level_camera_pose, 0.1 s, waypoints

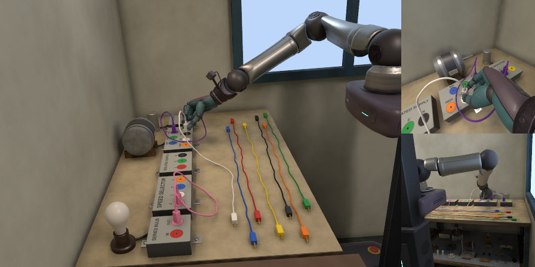R -86 491 1207, -47 73 -49, -71 1 70, 2, tips 15 35 124, 16 58 126, 6 45 63, -10 43 56, -22 42 51. Base. Camera 580, -3 40 92, 100 8 0
R479623552453573451429501570002t500500500i500500500m500500500r500500500l500500500 B500500500

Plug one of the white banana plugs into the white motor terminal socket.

R478626550452573450429501570000t502514495i502486495r501498501l501499501 B499500500
